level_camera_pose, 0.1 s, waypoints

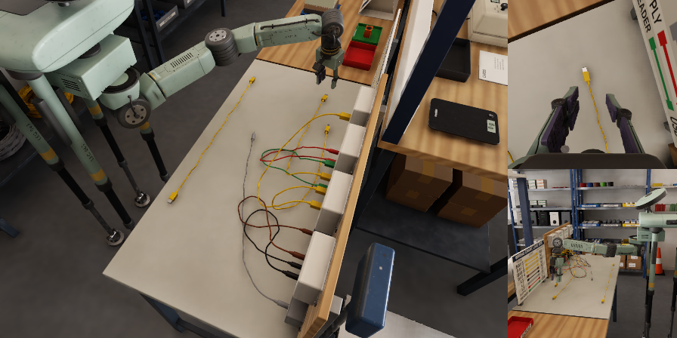R 280 739 994, 14 98 15, 73 0 -68, 46. Base. Camera 1664, 0 79 61, 100 0 0
R570685498514598515573500432046 B500500500

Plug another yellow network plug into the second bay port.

R572697505511598518586500448046
